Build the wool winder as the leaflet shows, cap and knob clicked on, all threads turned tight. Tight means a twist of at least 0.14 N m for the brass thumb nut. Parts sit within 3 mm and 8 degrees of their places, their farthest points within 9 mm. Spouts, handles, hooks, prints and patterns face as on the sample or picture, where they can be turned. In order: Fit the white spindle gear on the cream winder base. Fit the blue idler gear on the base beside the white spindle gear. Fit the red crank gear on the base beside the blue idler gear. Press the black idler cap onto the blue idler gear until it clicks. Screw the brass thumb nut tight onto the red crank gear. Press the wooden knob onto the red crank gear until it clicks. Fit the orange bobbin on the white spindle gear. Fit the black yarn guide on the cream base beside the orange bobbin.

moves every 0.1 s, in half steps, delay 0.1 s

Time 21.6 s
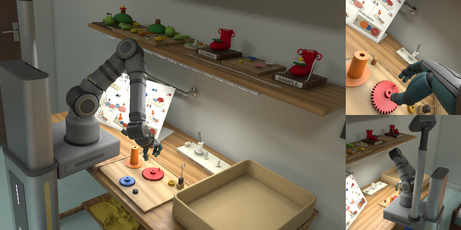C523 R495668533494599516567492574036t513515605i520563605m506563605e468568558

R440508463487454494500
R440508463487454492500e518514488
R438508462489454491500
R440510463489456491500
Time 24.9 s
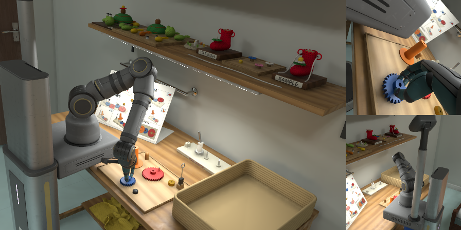C523 R476686521500600500520500598016t512526604i520555605m505554604e483582546

R500496502t502506499i499494499m500498500
R500482502
R506464503500502498500
R529452514501508490500t501509498m500497500e469462520
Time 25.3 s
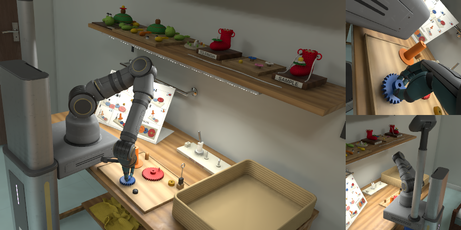C523 R476685521500600500520500598017t513525604i520555605m505554604e482582547

R555450527504514482500
R584452540507520473500
R599456548508524469500
R608460553508528465500i499493498m500497498
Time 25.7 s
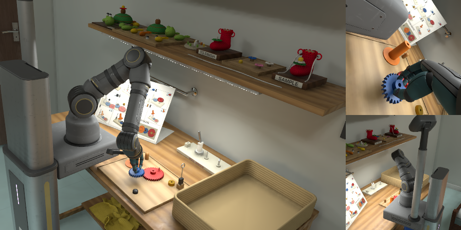C523 R486677525511599502528495596016t512525604i520555605m505553605e476574550

R612464558506530464500t502511497i499492498m500496498
R614470560504532466500t502512497m500495498e461474524
R615476562504532468500t502513496i498492498e468482528
R615482564501534472500e476492533
